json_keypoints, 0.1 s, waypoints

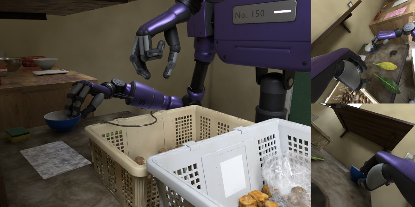R 721 -501 51, 72 34 -61, 55 27 79, 8, tips 26 64 217, 42 98 220, 11 99 219, -17 75 98, -39 73 89. L 519 -151 266, 0 0 -100, -83 55 0, 44, tips 26 -47 218, 41 -117 220, 11 -117 219, -17 -70 115, -37 -69 104. Camera 1055 627 395, -54 -80 -25, -83 56 0
{"right": {"points": [635.0, -541.8, 124.1, 713.1, -505.1, 39.5, 728.8, -497.4, 62.0], "thumb": [26.2, 63.7, 217.3], "index": [41.6, 97.6, 219.8], "middle": [10.8, 99.0, 219.4], "ring": [-17.4, 75.3, 97.7], "little": [-39.2, 72.9, 89.0]}, "left": {"points": [518.8, -150.9, 386.0, 492.4, -133.5, 265.9, 545.6, -168.7, 266.0], "thumb": [26.0, -46.8, 217.5], "index": [41.4, -116.9, 219.6], "middle": [11.2, -116.9, 219.4], "ring": [-17.1, -70.1, 115.3], "little": [-37.0, -68.7, 104.0]}}

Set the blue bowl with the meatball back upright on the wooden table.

{"right": {"points": [633.9, -542.1, 123.0, 712.1, -505.6, 38.3, 729.0, -497.3, 63.2], "thumb": [26.2, 61.9, 217.3], "index": [41.5, 99.7, 219.7], "middle": [10.9, 101.9, 219.4], "ring": [-18.1, 75.2, 98.0], "little": [-38.6, 72.9, 89.4]}, "left": {"points": [518.7, -150.9, 386.0, 492.2, -133.5, 265.9, 545.6, -168.8, 266.1], "thumb": [25.9, -47.0, 217.5], "index": [41.6, -116.8, 219.3], "middle": [11.2, -117.2, 219.4], "ring": [-17.9, -70.1, 115.1], "little": [-37.1, -68.8, 103.3]}}
